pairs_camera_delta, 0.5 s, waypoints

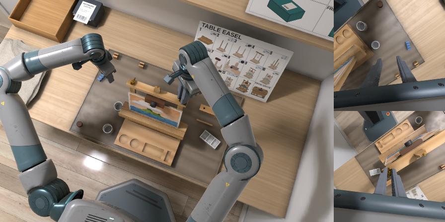R 58 -46 1158, -8 47 88, -45 -81 39, 13. L -251 -150 1314, 0 28 96, -65 -73 21, 44. Camera 1455, 0 -28 -96

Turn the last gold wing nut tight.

R: position x=+0 y=+0 z=+0 rotation rx=-5.4 ry=+32.3 rz=+60.7 grip=-13 | L: position x=+0 y=+0 z=+0
